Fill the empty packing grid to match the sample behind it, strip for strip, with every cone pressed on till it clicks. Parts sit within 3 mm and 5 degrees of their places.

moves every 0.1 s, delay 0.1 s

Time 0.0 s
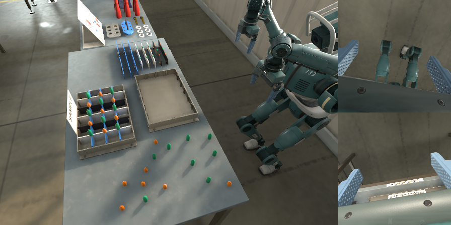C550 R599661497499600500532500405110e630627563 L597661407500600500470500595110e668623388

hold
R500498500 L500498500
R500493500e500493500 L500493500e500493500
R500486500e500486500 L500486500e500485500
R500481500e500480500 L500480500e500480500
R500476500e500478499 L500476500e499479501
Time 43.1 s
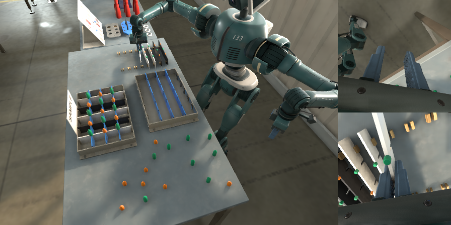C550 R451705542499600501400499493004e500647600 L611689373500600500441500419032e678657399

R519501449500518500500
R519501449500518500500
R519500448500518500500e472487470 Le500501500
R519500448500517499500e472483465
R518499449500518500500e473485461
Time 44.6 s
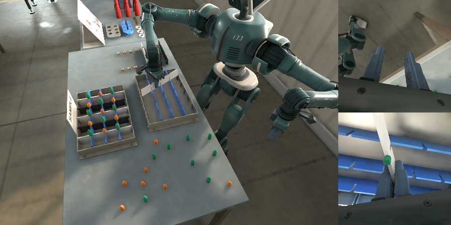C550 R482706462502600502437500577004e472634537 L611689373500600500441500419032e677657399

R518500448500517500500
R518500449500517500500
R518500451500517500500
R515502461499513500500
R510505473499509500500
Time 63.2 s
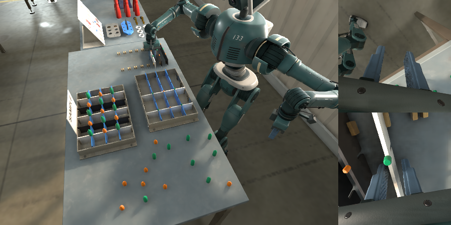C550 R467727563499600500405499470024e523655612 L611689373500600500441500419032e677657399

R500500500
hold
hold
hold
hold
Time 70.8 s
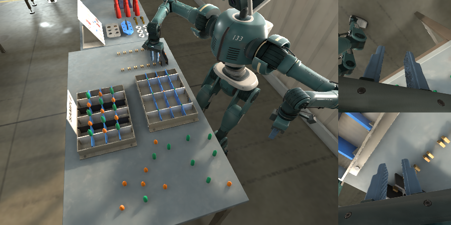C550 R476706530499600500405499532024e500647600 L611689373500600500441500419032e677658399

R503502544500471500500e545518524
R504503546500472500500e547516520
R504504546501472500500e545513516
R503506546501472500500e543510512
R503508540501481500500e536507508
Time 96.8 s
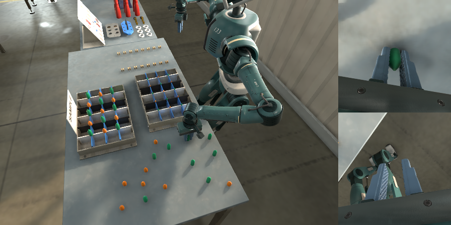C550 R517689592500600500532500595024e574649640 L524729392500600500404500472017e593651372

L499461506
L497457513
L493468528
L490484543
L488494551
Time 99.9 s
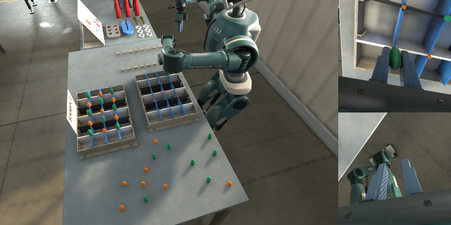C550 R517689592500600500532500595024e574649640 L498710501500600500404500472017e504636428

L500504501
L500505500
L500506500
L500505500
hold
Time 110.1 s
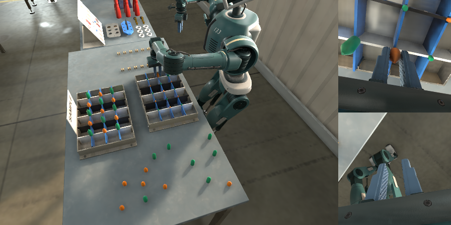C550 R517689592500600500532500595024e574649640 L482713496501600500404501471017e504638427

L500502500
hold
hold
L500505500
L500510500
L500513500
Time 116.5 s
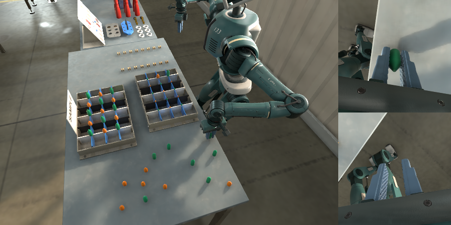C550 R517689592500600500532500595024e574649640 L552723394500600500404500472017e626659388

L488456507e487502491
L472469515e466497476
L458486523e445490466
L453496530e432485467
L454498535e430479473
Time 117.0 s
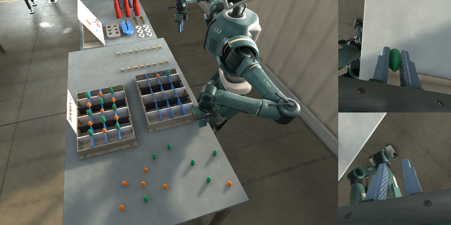C550 R517689592500600500532500595024e574649640 L538710401501600500404501472017e613658379

L457499539e428476481
L460499542
L462498543
L465499545
L466499547
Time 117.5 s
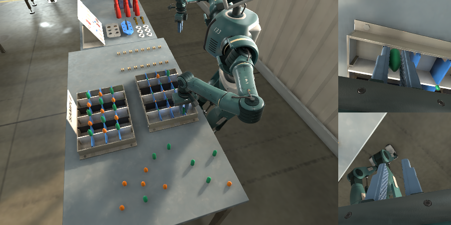C550 R517689592500600500532500595024e574649640 L515709425501600499404501472017e565642371

L466499547e432479523
L466499547e437481528
L466499547e442486533
L466499547e448492535
L466499547e452495540
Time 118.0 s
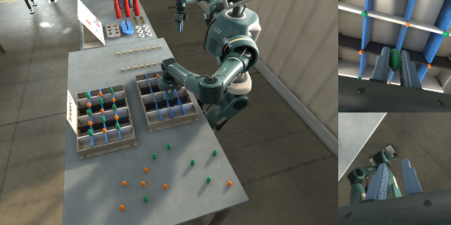C550 R517689592500600500532500595024e574649640 L499709447501600499404501472017e537634383

L466499547e458497540
L466499547e462499543
L467499547e467501543
L467499547e471501545
L466499547
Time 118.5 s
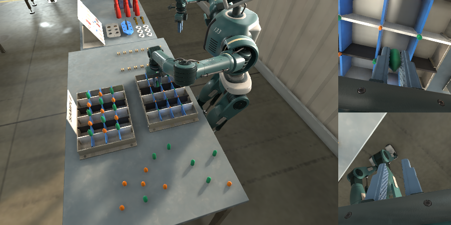C550 R517689592500600500532500595024e574649640 L479709475501600499404501472017e512633411

L467499545501500500500
L473499537
L481500526
L489504513
L496507504
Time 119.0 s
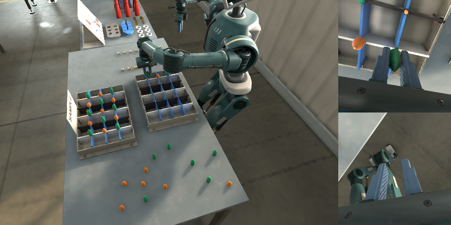C550 R517689592500600500532500595024e574649640 L467709492501600500404501472017e504636428

hold
L500502499
hold
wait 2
L499502499
L499505499
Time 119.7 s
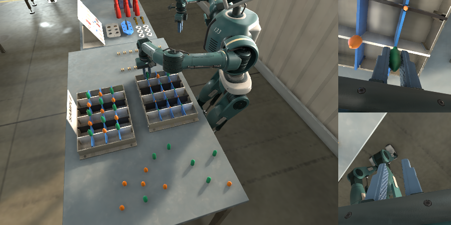C550 R517689592500600500532500595024e574649640 L466710492501600500404501472017e504637429

L500507499
L500508500
hold
hold
L500500500
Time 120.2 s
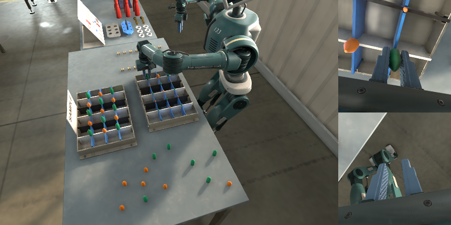C550 R517689592500600500532500595024e574649640 L466713492501600500404501472017e504639429

hold
L500501500
L500505500
L500510500
L500512500
L500514500
L500508499
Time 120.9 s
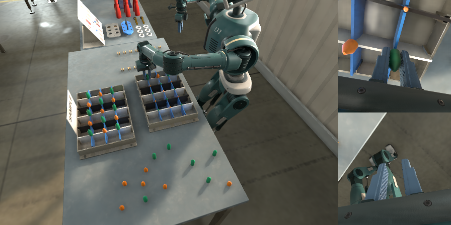C550 R517689592500600500532500595024e574649640 L466715492500600501404500472017e503640429

L500501499
L500500499
hold
hold
hold
hold
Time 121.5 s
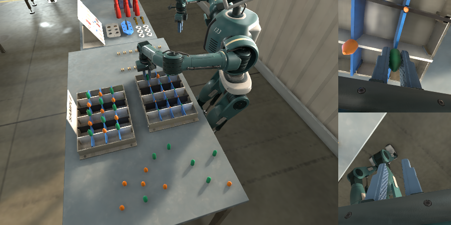C550 R517689592500600500532500595024e574649640 L466715492500600500404501472017e503639429

hold
L500499500500500500510
L500499500500500500508
hold
L500500500
L501496495500500500505
L504487487
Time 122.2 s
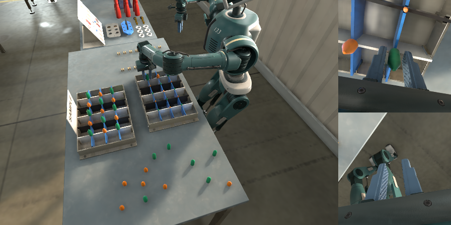C550 R517689592500600500532500595024e574649640 L466715492500600500404500472027e504639429

L506482475
L506482461
L505487451e518489460
L503492447e520492461
L502497447
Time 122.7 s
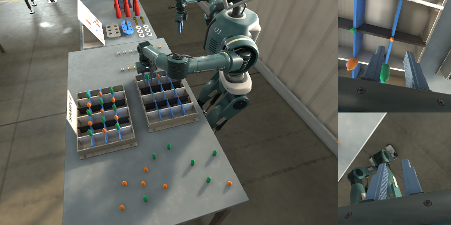C550 R517689592500600500532500595024e574649640 L469707476500600501404500472032e509634414

L502498446
L502498446
L502498446
L502498446
L501498445e526500475
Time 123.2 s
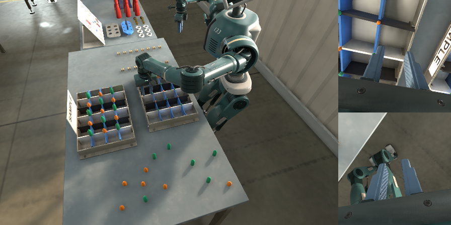C550 R517689592500600500532500595024e574649640 L470705444500600501404500472032e526635392

L501498446
L502497446
L502497446
L501497446
L501498446
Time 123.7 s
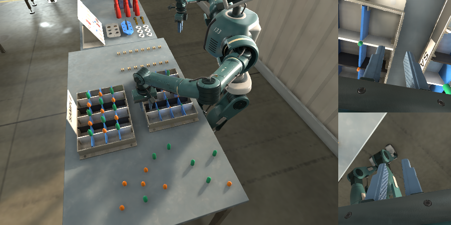C550 R517689592500600500532500595024e574649640 L471704417500600501404501472032e537636383

L502498446
L502498446e515501492
L502498446e512500494
L502497446e509500496
L502498446
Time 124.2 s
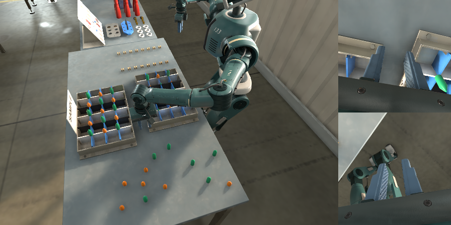C550 R517689592500600500532500595024e574649640 L472703385501600501404501472032e547638377

L502500447
L502504447
L501513450
L501527457
L500532467
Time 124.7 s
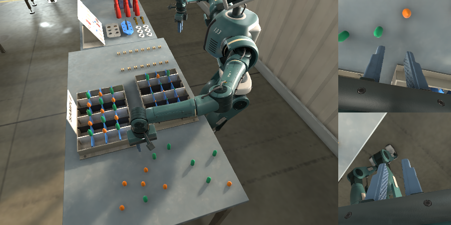C550 R517689592500600500532500595024e574649640 L473705360501600501404501471032e545640378

L500529477
L499519487
L500508495
hold
L500500500
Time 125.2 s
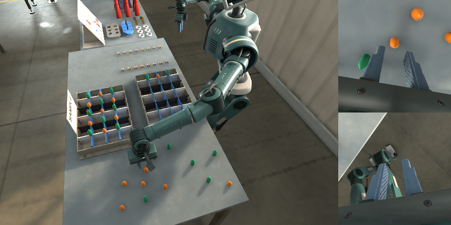C550 R517689592500600500532500595024e574649640 L474716349501600500404501472032e540646381

hold
hold
L500513500
L500525500
L500530500
L500527500500500501500
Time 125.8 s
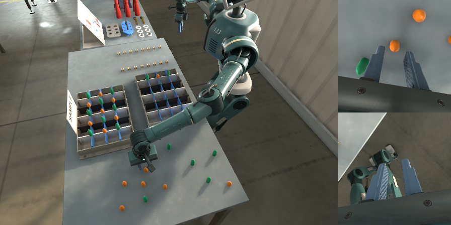C550 R517689592500600500532500595024e574649640 L474723349501600500404501472032e538650382

L500516500
L500505500
hold
L500500500500500500468
hold
hold
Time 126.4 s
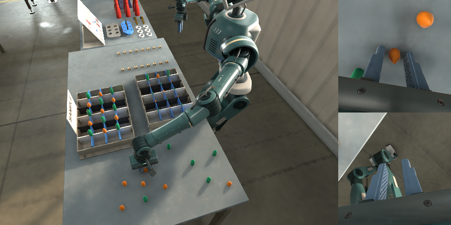C550 R517689592500600500532500595024e574649640 L474729349500600500404500472031e538652382

hold
hold
hold
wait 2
L500487500
L500473501
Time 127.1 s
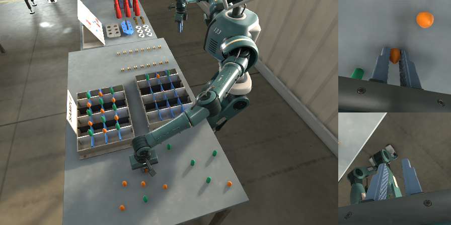C550 R517689592500600500532500595024e574649640 L474729349500600500404500472017e538652382

L502460506
L504456514e517476490
L507467530
L510484545500501499500
L512496553
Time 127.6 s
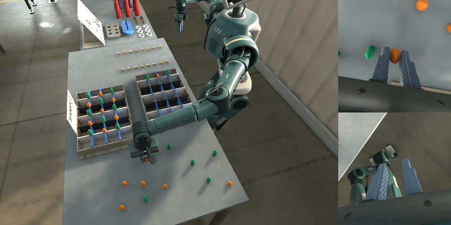C550 R517689592500600500532500595024e574649640 L475711356499600500404499472017e546642377

L512499554
L512500555
L512500555
L512500555e501496500
L512500555
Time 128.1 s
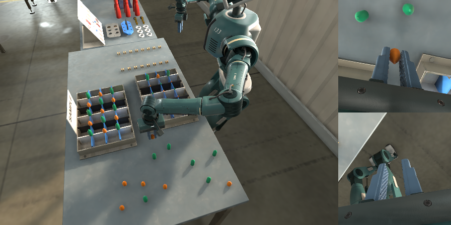C550 R517689592500600500532500595024e574649640 L481710384500600499404500472017e555641374

L512500555
L512500554
L511500554
L512500554
L512500554e477494511
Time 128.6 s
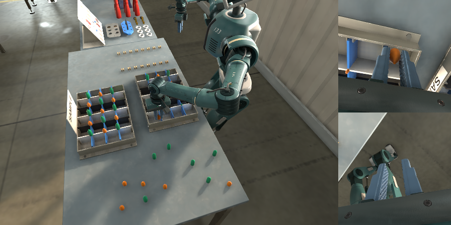C550 R517689592500600500532500595024e574649640 L488709416500600500404500472017e549639376

L512499554e475492513
L511499554e471492517
L512500554
L512500554
L512500554
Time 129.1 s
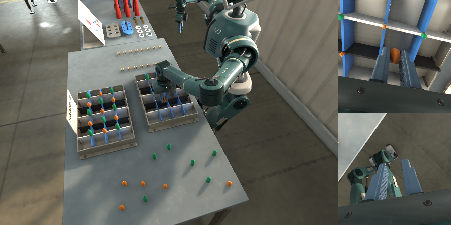C550 R517689592500600500532500595024e574649640 L494709443500600500404500472017e536636383

L511499555
L512500555e465494536
L511499554
L511499551
L509500542
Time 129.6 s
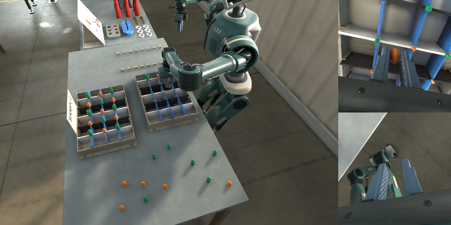C550 R517689592500600500532500595024e574649640 L500709472500600500404500472017e517634401

L507501531
L504504516
L501506505
L500505500
hold
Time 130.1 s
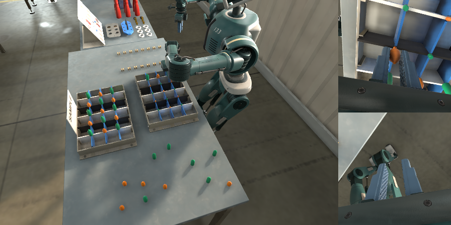C550 R517689592500600500532500595024e574649640 L503710486500600500404500472017e510635413

hold
hold
L499501499
L499503499
L499506499
L500507500
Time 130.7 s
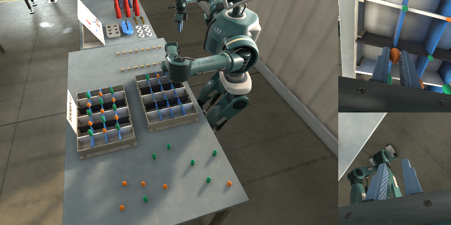C550 R517689592500600500532500595024e574649640 L503712485500600500404500472017e510636413

L500505500499500499500
L500502500
L500500500500500500500
hold
L500501500
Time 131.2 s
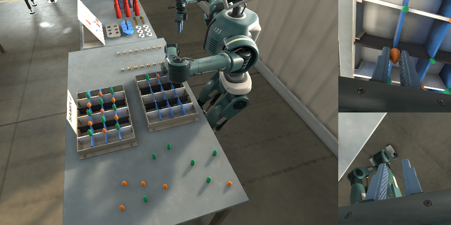C550 R517689592500600500532500595024e574649640 L503713486501600500404501472017e509636414

L500505500
L500510500
L500512500
L500514499
L500507499e499500502
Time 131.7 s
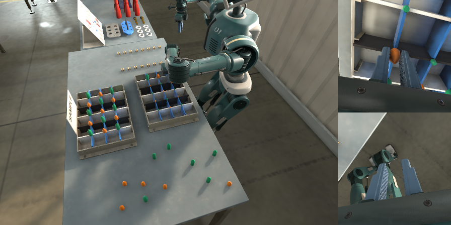C550 R517689592500600500532500595024e574649640 L503715486500600500404500473017e509638414

L500498499
L500496499
hold
hold
hold
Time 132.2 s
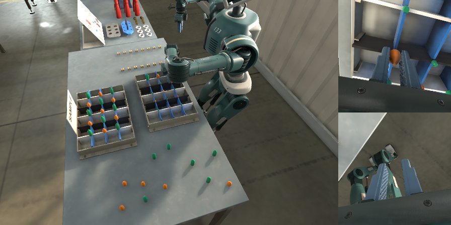C550 R517689592500600500532500595024e574648640 L503715486501600500404501472017e509637414

L500499500500500500510
L500499500500500500508
hold
hold
L500499498500500500507
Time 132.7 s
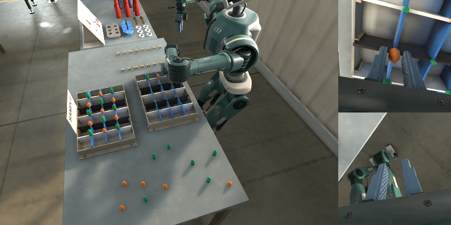C550 R517689592500600500532500595024e574648640 L503714485501600500404501472025e509636414

L503491490
L506483480
L508482465
L510487452
L511493445
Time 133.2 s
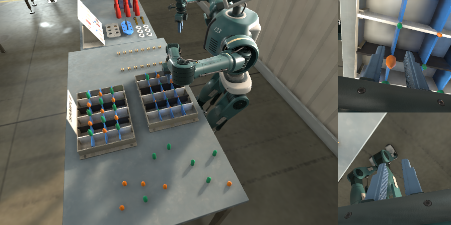C550 R517689592500600500532500595024e574648640 L505709477501600500404501472032e515633405

L511497444
L511499444499500500500e551504458
L511500444e555506463
L510499443e561511465
L510499443
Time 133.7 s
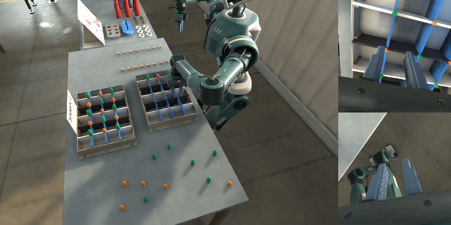C550 R517689592500600500532500595024e574649640 L511707444500600500404500472032e548637377

L510500443
L510500443
L510499443
L510499442
L510500442e547518502
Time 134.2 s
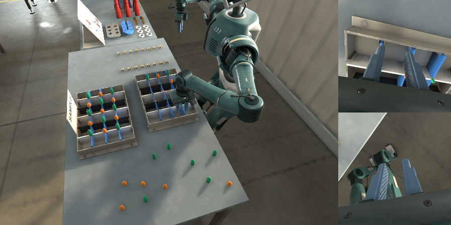C550 R517689592500600500532500595024e574649640 L517706414500600501404500472032e581647370

L510500443e540518504
L510499443
L510499442
L510500442
L510503443e515506504
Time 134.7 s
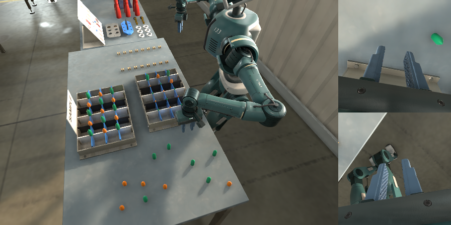C550 R517689592500600500532500595024e574649640 L522706387500600500404500472032e596653372

L509512446e509505503
L508521451e505504502
L505524463
L503522475
L501513487
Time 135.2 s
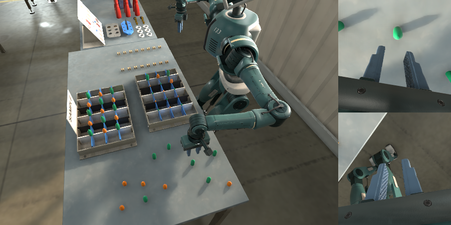C550 R517689592500600500532500595024e574649640 L527714359501600500404501472032e600655374

hold
L500500500
hold
L500502500
L500512500
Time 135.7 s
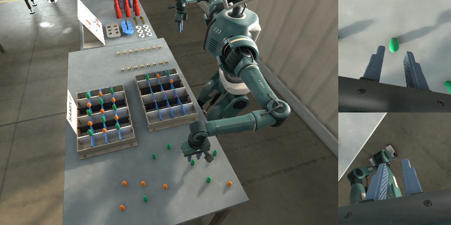C550 R517689592500600500532500595024e574649640 L528716357501600500404501472032e600654374

L500523501
L500528501
L500526500500499501500e496500499
L500516500e498503500
hold
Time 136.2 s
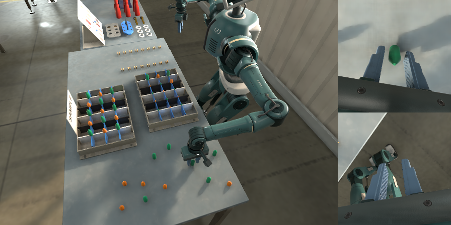C550 R517689592500600500532500595024e574649640 L528727358501600500404500472032e599654373

hold
L501500500500500500468
hold
hold
hold
